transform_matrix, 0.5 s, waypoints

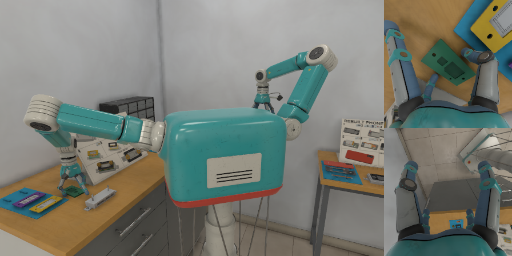R 319 -344 262, 0 0 -100, 0 100 0, 126, tips 0 -73 123, 72 0 123, 0 72 123, -72 0 123. L 245 595 11, 0 0 -100, -72 69 0, 66, tips 0 41 124, 94 0 111, 0 -39 123, -92 0 112. Base. Camera -789 299 536, 94 -22 -26, -23 -97 -2
right matrix: -1.000 0.001 0.000 0.319 0.001 1.000 0.000 -0.344 0.000 0.000 -1.000 0.262; gripper: 0.126; thumb: 0.000 -0.073 0.123; index: 0.072 0.000 0.123; middle: 0.000 0.072 0.123; ring: -0.072 0.000 0.123
left matrix: -0.694 -0.720 -0.005 0.245 -0.720 0.694 -0.003 0.595 0.005 0.002 -1.000 0.011; gripper: 0.066; thumb: 0.000 0.041 0.124; index: 0.094 0.000 0.111; middle: 0.000 -0.039 0.123; ring: -0.092 0.000 0.112
base: 0.000 0.000 0.000

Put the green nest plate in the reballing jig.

left matrix: -0.693 -0.720 -0.005 0.249 -0.720 0.693 -0.002 0.601 0.004 0.002 -1.000 0.010; gripper: 0.067; thumb: 0.000 0.040 0.123; index: 0.095 0.000 0.110; middle: 0.000 -0.040 0.124; ring: -0.096 0.000 0.109
